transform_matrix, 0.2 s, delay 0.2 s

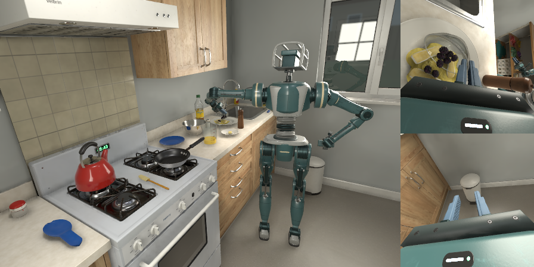R 242 -304 796, 91 -2 -42, -4 -100 -2, 34. L 329 536 1019, 45 -60 -66, -42 -80 44, 6. Base. Camera -1736 34 1574, 88 33 -33, 33 -94 -6
right matrix: 0.418 -0.038 0.908 0.242 -0.037 -0.999 -0.025 -0.304 0.908 -0.023 -0.419 0.796; gripper: 0.034
left matrix: 0.790 -0.421 0.446 0.329 -0.086 -0.796 -0.600 0.536 0.608 0.435 -0.664 1.019; gripper: 0.006
base: 0.000 0.000 0.000

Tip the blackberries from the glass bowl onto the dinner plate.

left matrix: 0.754 -0.447 0.481 0.328 -0.035 -0.759 -0.651 0.538 0.656 0.474 -0.588 1.020; gripper: 0.005
